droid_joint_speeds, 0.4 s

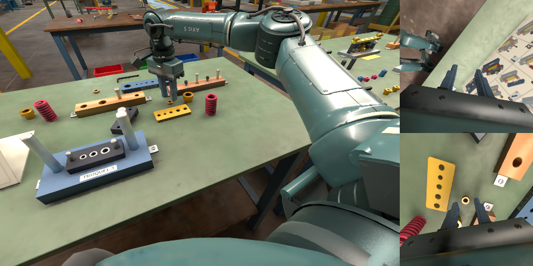R joints 105 29 -105 62 -75 89 -81, 588 -226 33, 0 0 -100, 93 37 -1, 34. L joints 136 66 -106 99 113 -113 -34, 389 360 189, 0 0 -100, 94 35 0, 40. Torso joints 249. Base. Head -32 43. Camera 100 -44 332, 62 -39 -68, -53 -85 0

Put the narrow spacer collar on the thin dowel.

[-0.05, 0.02, -0.01, 0.06, -0.03, -0.06, 0.04, 0.69, 0.00, 0.00, 0.00, 0.00, 0.00, 0.00, 0.00, 0.64, 0.000, 0.000, 0.000, 0.000, 0.00, 0.00]
